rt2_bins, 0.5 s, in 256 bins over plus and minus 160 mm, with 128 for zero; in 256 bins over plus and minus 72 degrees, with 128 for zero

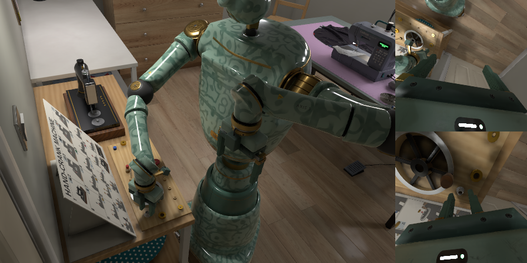R 474 25 46, 0 2 -100, -31 95 2, 32. L 338 258 381, 0 0 -100, 0 100 0, 110. Base. Camera 802 599 940, -53 -57 -63, -77 64 7

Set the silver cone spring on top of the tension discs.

0 128 128 122 128 128 128 181 128 128 128 128 128 128 0 128 128 128
